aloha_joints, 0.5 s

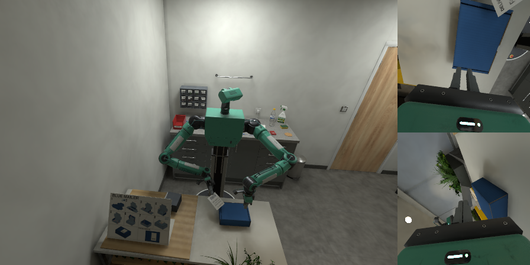R joints 41 38 -101 116 129 69 30, 491 -60 1011, 93 32 -16, -24 22 -94, 0. L joints 72 36 -85 92 74 -84 -31, 613 172 1056, 0 0 -100, -100 -4 -1, 14. Torso joints 851. Base. Camera 1514 -89 2122, -87 -8 -49, -10 99 2
[1.252, 0.626, -1.489, 1.613, 1.299, -1.473, -0.536, 0.13, 0.717, 0.659, -1.767, 2.019, 2.256, 1.211, 0.520, 0.00, 0.851, 0.000, 0.000, 0.000]

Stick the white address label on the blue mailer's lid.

[1.251, 0.627, -1.489, 1.616, 1.299, -1.473, -0.535, 0.13, 0.545, -0.001, -1.508, 1.558, 2.317, 1.782, 0.006, 0.00, 0.851, 0.000, 0.000, 0.000]
